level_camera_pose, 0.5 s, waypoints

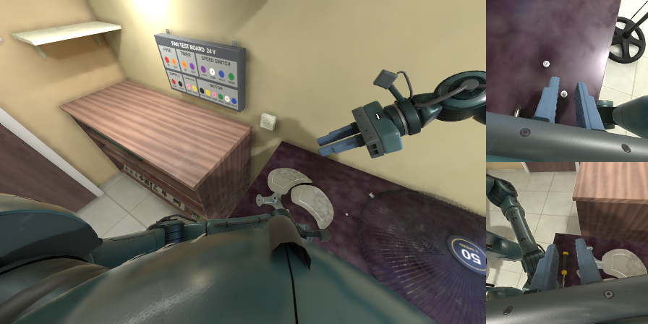R 190 263 282, -75 64 15, 20 0 98, 24. L 230 613 115, 58 77 -28, -42 -1 -91, 22. Base. Head 11 49. Camera 1395, 0 75 66, 100 0 0
R547566320425564515520500598024 L557653279558577472458499409022 B500500500 E500500

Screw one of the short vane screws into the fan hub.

L557658279558577472458499409022 E500499
